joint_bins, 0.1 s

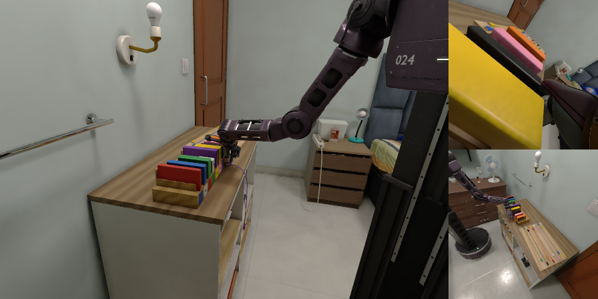R joints 10 20 47 59 -32 -71 84, 257 -582 812, 3 -3 -100, -57 -82 1, 10, tips 12 28 105, 21 50 105, 5 51 104, -9 36 47, -18 35 43. Torso joints 820. Base. Camera 577 296 1214, -30 -89 -34, -95 31 3

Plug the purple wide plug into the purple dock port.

131 130 127 124 127 129 129 0 128 128 128 128 128 128 128 128 128 128 128 128 128 128 128 128 128 128 128
